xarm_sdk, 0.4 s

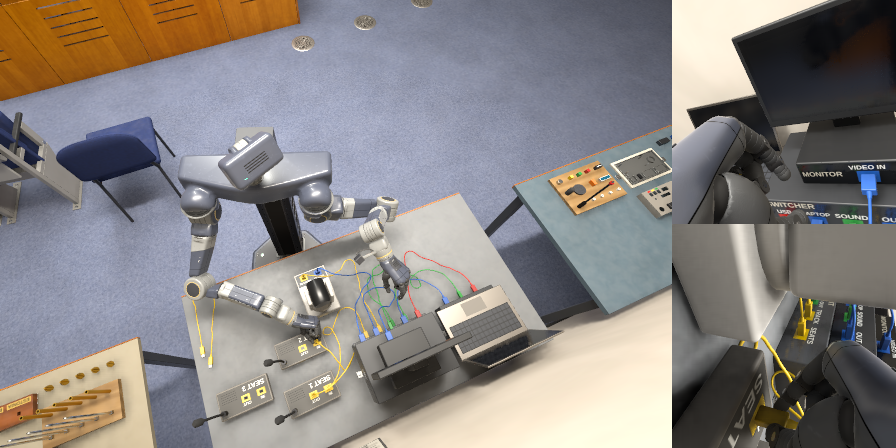R 524 185 60, 74 27 -61, -34 94 0, 2, tips 14 34 123, 16 59 126, 7 45 62, -10 43 56, -22 42 51. L 412 471 315, 47 2 -88, -61 -72 -34, 16, tips 15 -25 124, 16 -69 125, 6 -43 74, -10 -40 66, -22 -39 59. Base. Camera 687 261 1477, -43 2 -90, 4 100 0
right.set_servo_cartesian([524.4, 185.4, 59.7, 179.7, 52.2, -160.5])
right.set_gripper_position(21)
right.move_thumb(14.1, 34.5, 123.5)
right.move_index(15.6, 58.8, 125.8)
right.move_middle(6.6, 44.9, 62.4)
right.move_ring(-10.4, 42.6, 55.7)
right.move_little(-21.8, 41.6, 51.2)
left.set_servo_cartesian([412.1, 471.3, 315.2, -158.9, -19.0, -47.3])
left.set_gripper_position(145)
left.move_thumb(14.9, -24.8, 123.8)
left.move_index(15.6, -69.2, 125.1)
left.move_middle(5.8, -43.2, 74.2)
left.move_ring(-9.9, -40.3, 65.8)
left.move_little(-21.6, -38.8, 59.5)
base.move(0.0, 0.0, 0.0)

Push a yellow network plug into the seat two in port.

right.set_servo_cartesian([524.9, 185.6, 60.2, 179.9, 52.4, -160.4])
right.set_gripper_position(55)
right.move_thumb(14.0, 31.1, 123.5)
right.move_index(15.5, 62.0, 125.9)
right.move_middle(6.5, 44.9, 62.7)
right.move_ring(-10.6, 42.8, 55.3)
right.move_little(-21.1, 40.8, 51.9)
left.set_servo_cartesian([412.1, 471.1, 315.0, -158.9, -19.0, -47.3])
left.set_gripper_position(149)
left.move_thumb(14.8, -25.4, 123.9)
left.move_index(15.4, -68.8, 125.1)
left.move_middle(5.7, -43.2, 74.3)
left.move_ring(-9.9, -40.4, 65.7)
left.move_little(-21.4, -38.8, 59.5)
